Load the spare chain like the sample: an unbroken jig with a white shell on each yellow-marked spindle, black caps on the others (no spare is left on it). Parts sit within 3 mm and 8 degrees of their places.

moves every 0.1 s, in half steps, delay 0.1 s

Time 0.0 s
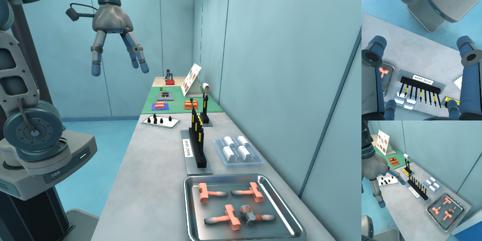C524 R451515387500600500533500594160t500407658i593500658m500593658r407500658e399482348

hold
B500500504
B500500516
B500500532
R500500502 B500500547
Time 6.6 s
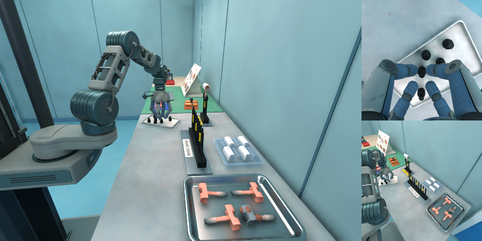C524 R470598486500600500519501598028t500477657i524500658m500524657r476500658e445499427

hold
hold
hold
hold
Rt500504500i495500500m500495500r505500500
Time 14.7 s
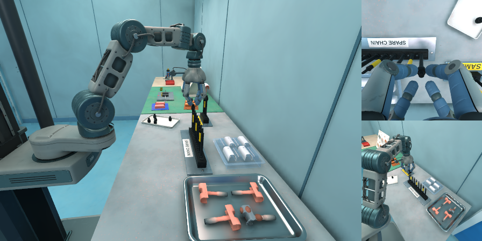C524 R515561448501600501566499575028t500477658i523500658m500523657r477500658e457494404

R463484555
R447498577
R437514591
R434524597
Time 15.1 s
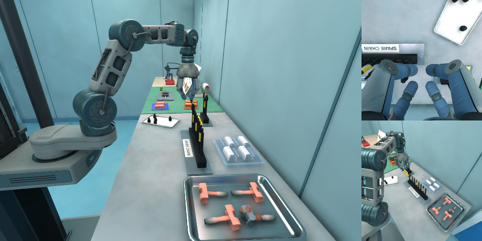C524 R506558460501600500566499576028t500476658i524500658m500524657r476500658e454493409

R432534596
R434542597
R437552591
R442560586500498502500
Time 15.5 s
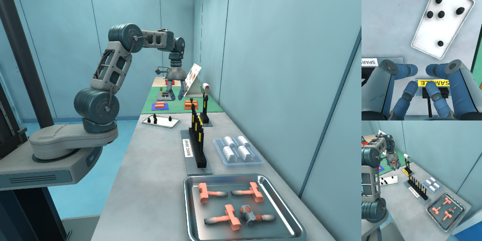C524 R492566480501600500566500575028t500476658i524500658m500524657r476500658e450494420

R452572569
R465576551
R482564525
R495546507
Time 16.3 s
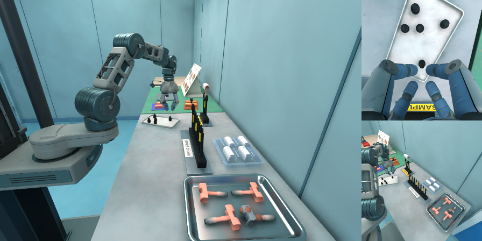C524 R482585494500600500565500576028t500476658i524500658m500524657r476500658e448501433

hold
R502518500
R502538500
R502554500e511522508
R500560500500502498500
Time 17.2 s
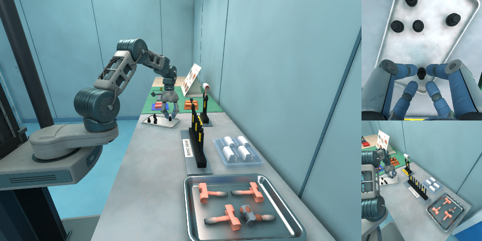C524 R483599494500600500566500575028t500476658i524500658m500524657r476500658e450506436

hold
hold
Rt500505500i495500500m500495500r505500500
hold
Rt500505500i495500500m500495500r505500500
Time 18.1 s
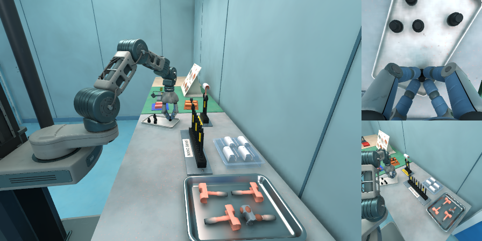C524 R483600494500600500566500575013t500485658i516500658m500517657r484500658e451506436

Rt500501499i499500499m500499499r501500499
Rt500505497i492500496m500492496r508500496
Rt500509494i485500491m500485491r514500491
Rt500512493i481500489m500481489r519500489
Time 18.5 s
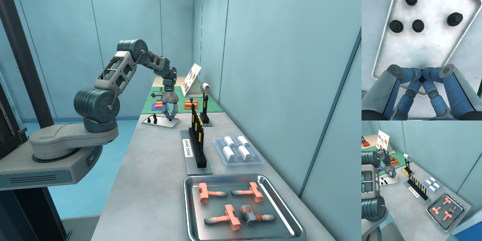C524 R483600494500600500566500575009t500487658i514500658m500515658r486500658e451506436

Rm500482490r518500490
Rr517500490
hold
hold
R500482500
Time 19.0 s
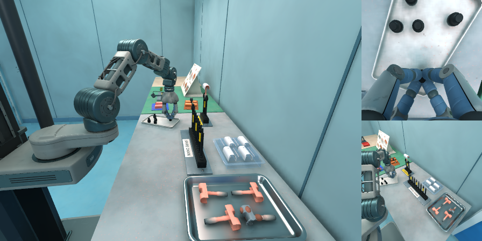C524 R483600494500600500566500575006t500489657i513500657m500514657r488500657e451506436

R500460500
R501434496
R504416486
R514408466
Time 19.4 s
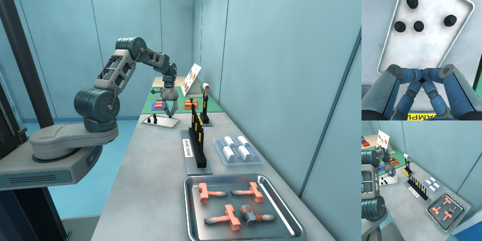C524 R483593494501600500566500575006t500489657i513500657m500514657r488500657e449503434

R524408441
R531418422
R536428413
R539438407
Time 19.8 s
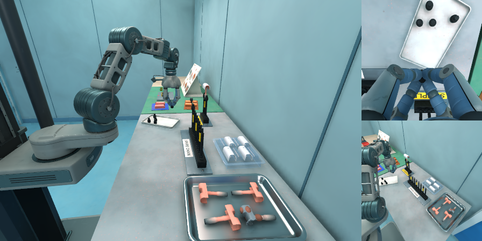C524 R487574483501600500566499575006t500489657i513500657m500514657r488500657e448495423

R542444403
R544450402
R546456400
R549464398
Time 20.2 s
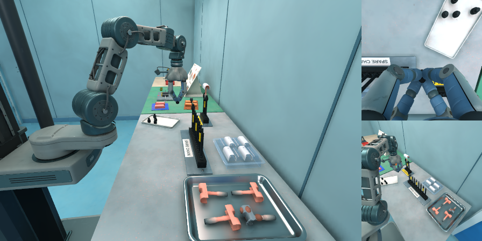C524 R496562463501600501566499575006t500489657i513500657m500514657r488500657e448490409

R551468399
R554476401
R555486410e521506457
R551500433e527512472
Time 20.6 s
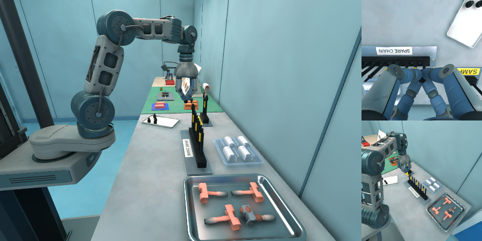C524 R507555442500600500566500576006t500489657i513500657m500514657r488500657e449489398

R541514458e524512488
R525524484e514508498
R509524495
R500516498500500500500
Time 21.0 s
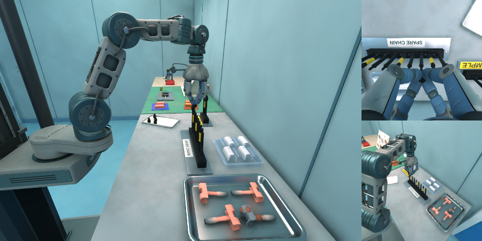C524 R515557432500600500566500576006t500489657i513500657m500514657r488500657e454491393

hold
hold
Rt500510495i482501489r516501490
hold
hold
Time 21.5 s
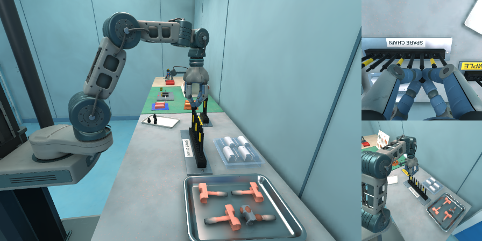C524 R516559432500600500565500576006t500489657i513500657m500514657r488500657e454491393

R500502500
hold
R500504500i482501490r516501491
R500504500
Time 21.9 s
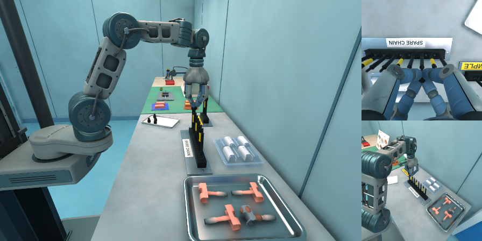C524 R516559432500600500566500576006t500488657i513500657m500514657r487500657e454491393

R500506500
R500508500i482501490m500482490r516501491
R500510500i482501490r516501491
R500510500i482501490r516501491
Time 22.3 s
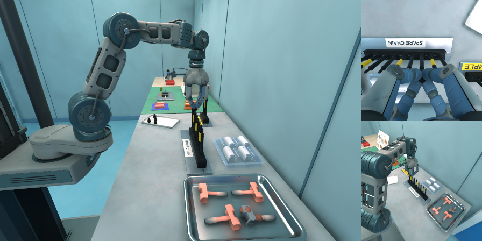C524 R516561432500600500566500576006t500488657i513500657m500514657r487500657e455491393

R500510500i482501489r516501491
R500512500i482501489r516501491
R500512500i482501489r516501491
R500512500i482501490r516501491
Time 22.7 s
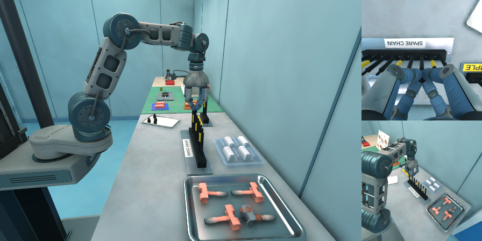C524 R516563432500600500566500576006t500488657i513500657m500514657r487500657e455491393

R500510500i482501490r516501491
R500508500i482501490r516501491
Ri482501489r516501491
Ri482501489r516501491
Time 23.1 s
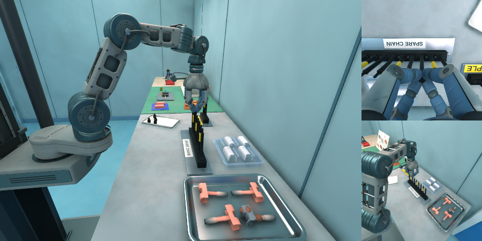C524 R516565432500600500566500576006t500488657i513500657m500514657r487500657e455491393

Ri482501489r516501491
Ri482501489r516501491
Rt500507496i486501492m500486492r512501493
Rt500502499i495500498m500495498r504500498
Rt500499500i501500500m500501500r499500500
Rt500497500i503500500m500503500r497500500
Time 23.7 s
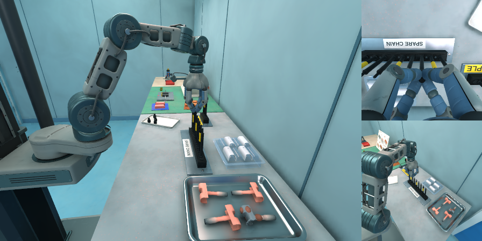C524 R516565432500600500566500576007t500488657i513500657m500514657r487500657e455491393

Rt500495500i505500500m500505500r495500500
Rt500491500i508500500m500508500r492500500
Rt500493500m500505500r494500500
Ri504500500
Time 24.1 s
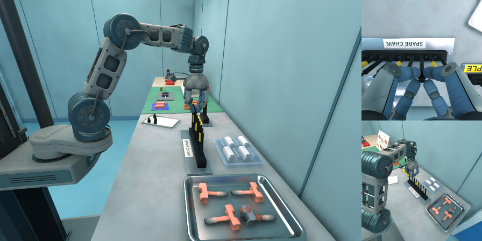C524 R516565432500600500566500576018t500482657i518500657m500519657r482500657e455491393

hold
hold
R500480500t500498500i502500500m500502500r498500500
R498462502
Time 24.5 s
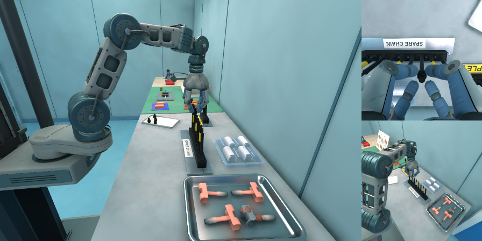C524 R516565432500600500566500576025t500478657i522500657m500522657r478500657e455491393

R488456512
R474466524
R450482549
R426498567
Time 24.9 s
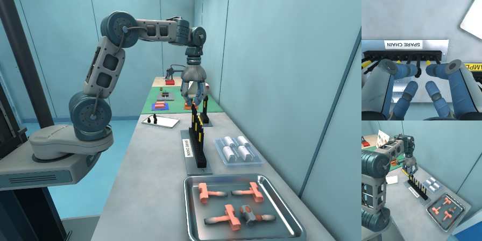C524 R512557436500600500566500575028t500476657i524500658m500524657r476500657e453490394

R412512581
R409522585
R409530585
R410534583
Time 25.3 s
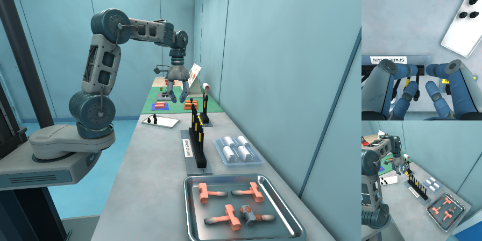C524 R494560452501600500566500575028t500476657i524500658m500524657r476500657e445487399

R410538583
R412542581
R414548579
R417554576
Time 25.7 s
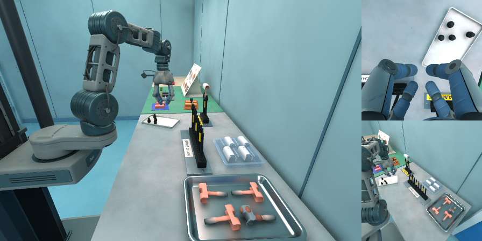C524 R475569469500600500566500575028t500476657i524500658m500524657r476500657e440487407

R429558566
R445560550
R471552528
R491540509
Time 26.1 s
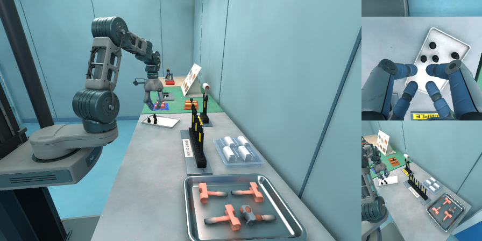C524 R461581482500600499566500576028t500476657i524500658m500524657r476500657e437489418

R500520500
R502506498
hold
hold
hold
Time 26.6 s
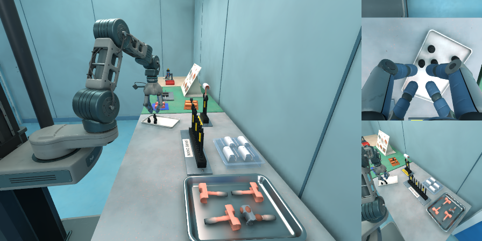C524 R461585482500600500566500576028t500476657i524500658m500524657r476500657e438490420

R500518500500496500500
R500538500500492500500
R500556500500492500500
R502560500500494500500
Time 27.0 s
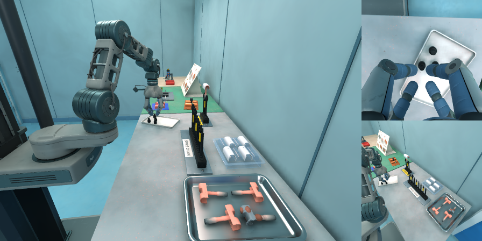C524 R461590482500600500563500578028t500476657i524500658m500524657r476500657e438491422

R500554500
R500538500
R500520500
hold
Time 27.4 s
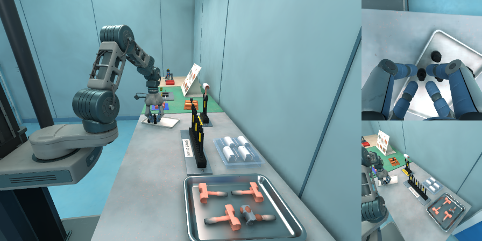C524 R461600482500600499561500579028t500476657i524500658m500524657r476500657e440495426

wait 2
Rt500504500i495500500m500496500r504500500
hold
Rt500504500i495500500m500495500r504500500
Rt500504500i495500500m500495500r504500500
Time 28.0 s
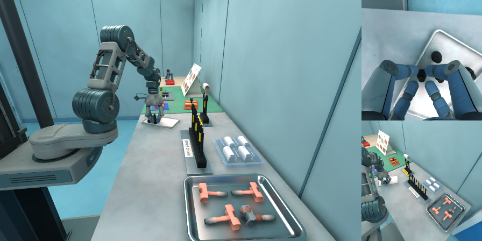C524 R461600482500600500561500579023t500479657i521500658m500521657r479500657e440495426

Rt500504500i495500500m500495500r504500500
Rt500504500i495500500m500495500r504500500
Rt500504500i495500500m500495500r504500500
Rt500504500i495500500m500495500r504500500
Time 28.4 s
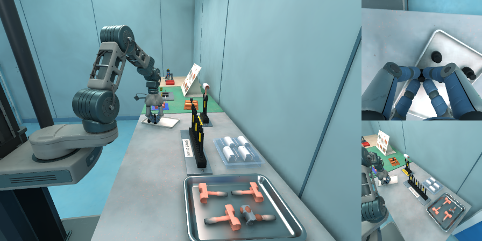C524 R461600482500600500561500579013t500484657i515500658m500516657r483500657e440495426

Rt500504500i494500500m500495500r504500500
Rt500502499i495500497m500495498r504500498
Rt500506496i488500493m500489493r511500494
Rt500510493i482500488m500482488r517500489
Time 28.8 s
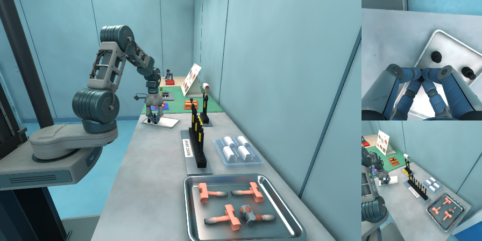C524 R461600482500600500561500579008t500486658i512500659m500513658r485500658e440495426

Rt500511494r517500490
hold
Rt500509495m500484490r516500491
hold
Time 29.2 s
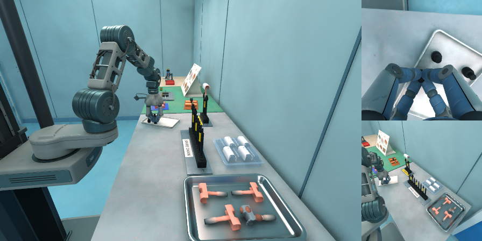C524 R461600482500600500561500579006t500487656i511500657m500512657r487500657e440495426

hold
R500480500
R500456498
R503426494
R512406486e493480452
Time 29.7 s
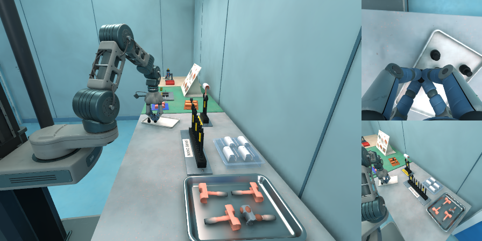C524 R461596482500600500561500579006t500487656i511500657m500512657r487500657e439493424

R528400464500502500500
R546404443
R558416428
R566428419498502502500
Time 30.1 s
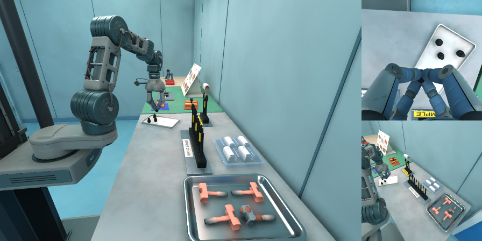C524 R466576475500600501562499578006t500487656i511500657m500512657r487500657e438488412

R573440412
R575448411500504500500
R577454409
R580458407
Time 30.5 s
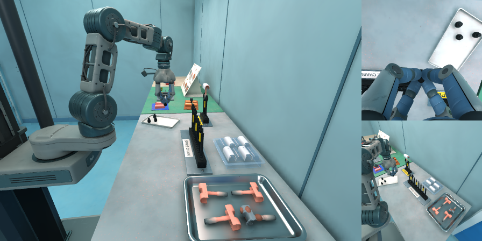C524 R481563458500600500563500577006t500487656i511500657m500512657r487500657e440486400

R584466408498502500500
R585474410498504500500
R587482413
R586490419
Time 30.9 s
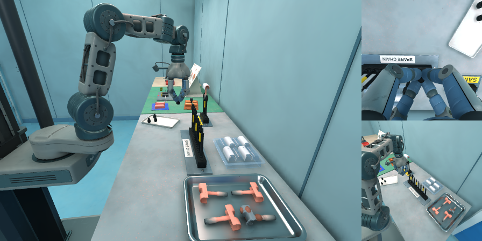C524 R498555439500600500565500576006t500487656i511500657m500512657r487500657e444486392

R577504437
R561516459
R535524481
R513526494
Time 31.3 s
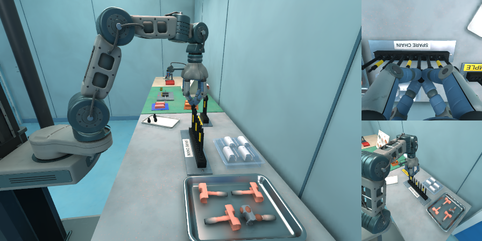C524 R514556425499600500565500576006t500487656i511500657m500512657r487500657e452489389

R502518500500502498500
hold
hold
hold
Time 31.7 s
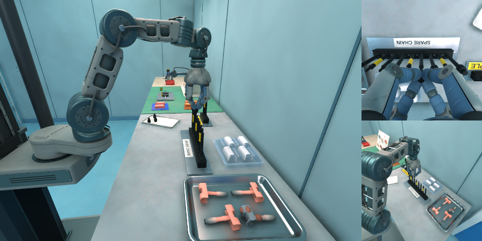C524 R516559425500600500566500576006t500487656i511500657m500512657r487500657e453490389

hold
R500500502
R498502502
R498504500
R500504500
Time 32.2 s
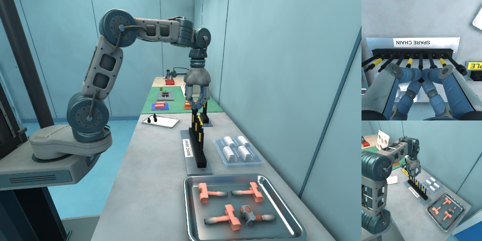C524 R516560425500600500566500576006t500487656i511500657m500512657r487500657e453490390

R500506500
R500508500
R500510500
R500500500
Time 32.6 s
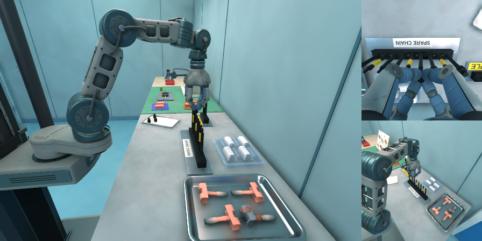C524 R516561425500600500566500576006t500487656i511500657m500512657r487500656e453490389

hold
hold
hold
hold
hold
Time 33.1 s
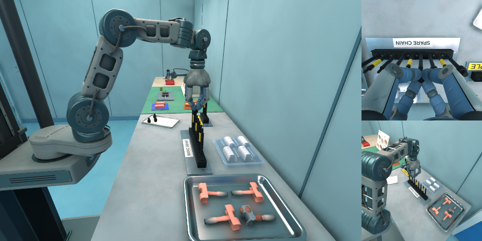C524 R516560425500600500566500576006t500487656i511500657m500512656r487500656e453490390

hold
R500496498
R500494498
R500494498
hold
R500500500
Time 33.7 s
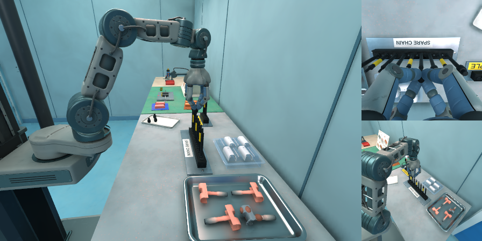C524 R516560425500600500566500576006t500487656i511500657m500512656r487500656e453490389

R500504500
R500506500
R500508500
R500508500
